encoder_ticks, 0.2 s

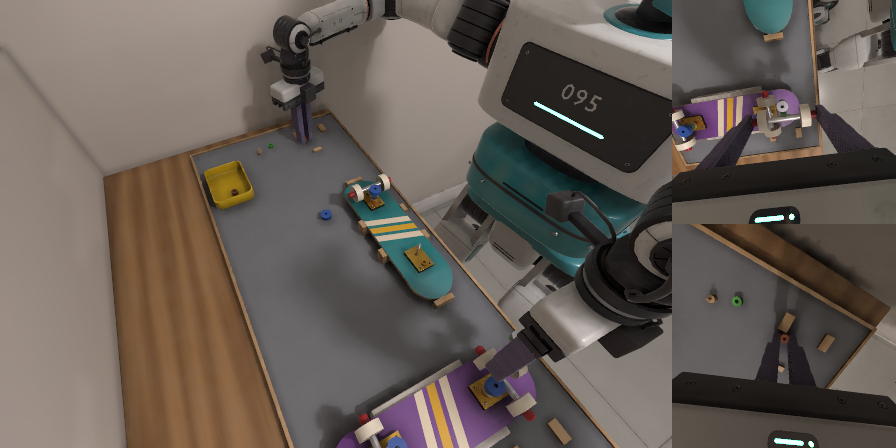R joints 115 107 -117 114 -98 90 -93, 285 -518 26, 0 0 -100, -98 -20 0, 13. L joints 96 48 -82 126 101 -98 -20, 344 172 143, 0 0 -100, -99 15 0, 104. Torso joints 305. Base. Camera 621 144 588, -33 -51 -79, -82 57 -2
3354,3270,713,3345,933,3069,988,13,3141,2597,1120,3486,3200,933,1824,104,305,0,0,2048

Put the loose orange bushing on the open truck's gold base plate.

3385,3274,723,3349,940,3108,990,0,3142,2597,1120,3486,3200,932,1824,64,305,0,0,2048
